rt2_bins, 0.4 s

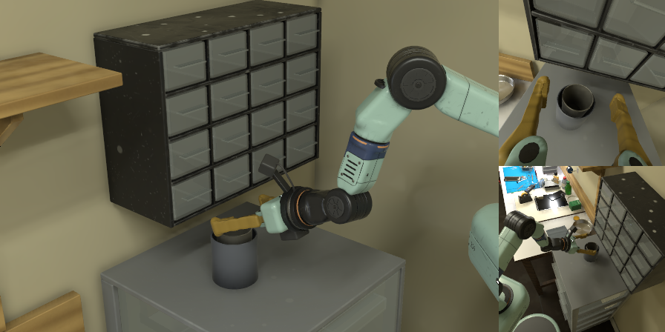R 476 -193 1009, 65 -67 -37, -72 -70 0, 100. Camera 511 864 1531, -4 -92 -38, -100 5 -2

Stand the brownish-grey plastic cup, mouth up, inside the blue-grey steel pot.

0 105 152 158 128 128 128 0
